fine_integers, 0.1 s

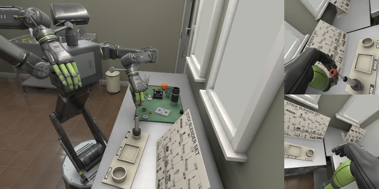R 392 -245 442, 0 0 -100, 100 0 0, 96, tips 15 -12 123, 21 106 124, 4 106 125, -13 107 122, -28 104 102. L 494 30 248, 10 -4 -99, -93 36 -11, 16, tips 15 -31 124, 24 -61 126, 6 -63 126, -10 -43 56, -22 -42 51. Base. Camera 953 -516 721, -53 68 -51, 78 63 3
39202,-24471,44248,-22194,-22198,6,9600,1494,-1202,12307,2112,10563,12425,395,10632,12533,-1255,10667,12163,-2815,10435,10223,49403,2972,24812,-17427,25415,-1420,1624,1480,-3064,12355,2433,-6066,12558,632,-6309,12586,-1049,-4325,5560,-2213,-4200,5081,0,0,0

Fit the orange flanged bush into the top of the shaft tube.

39199,-24486,44248,-22203,-22206,21,9600,1492,-1200,12307,2113,10562,12425,393,10631,12533,-1256,10666,12164,-2816,10434,10224,49425,3002,24507,-17458,25411,-1408,108,1489,-3908,12170,2321,-5565,12415,598,-5805,12409,-1071,-4300,5550,-2162,-4174,5100,-1,0,3
